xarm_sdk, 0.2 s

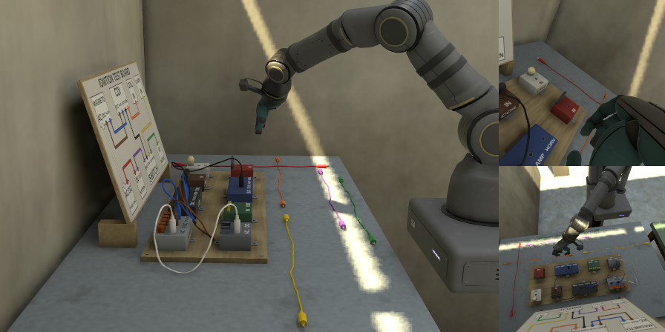R 497 -354 183, 23 -1 -97, 0 -100 1, 12, tips 14 22 90, 14 57 92, 5 37 62. Base. Camera 502 1051 470, 1 -97 -26, -100 -1 1
arm.set_servo_cartesian([497.3, -354.2, 183.2, 179.3, -13.4, 0.2])
arm.set_gripper_position(131)
arm.move_thumb(14.3, 21.9, 90.3)
arm.move_index(14.4, 57.3, 91.7)
arm.move_middle(5.2, 36.6, 62.0)
base.move(0.0, 0.0, 0.0)

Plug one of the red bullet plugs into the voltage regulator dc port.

arm.set_servo_cartesian([497.4, -356.0, 182.8, 179.5, -13.4, 0.1])
arm.set_gripper_position(133)
arm.move_thumb(14.5, 21.3, 91.0)
arm.move_index(14.3, 58.0, 91.9)
arm.move_middle(5.2, 36.6, 62.1)
base.move(-3.9, -33.8, 0.0)
